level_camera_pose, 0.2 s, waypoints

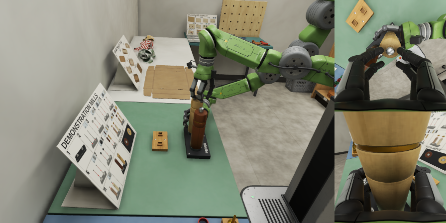R 136 580 841, -46 11 -88, -89 0 46, 24, tips 18 -20 146, 18 20 147, -18 20 147, -18 -20 147. L 170 454 871, -1 100 0, 68 0 74, 27, tips 19 21 147, 18 -22 146, -18 -21 146, -18 22 146. Base. Camera 1480, 2 52 85, 100 -5 0
R534645460454511412411500546024t500500500i500500500m500500500r500500500 L542613468499600500568500574027t500500500i500500500m500500500r500500500 B500500500

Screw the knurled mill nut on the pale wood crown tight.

L544614470500600501523500597026t500498499i500501500r500499500 B499500500
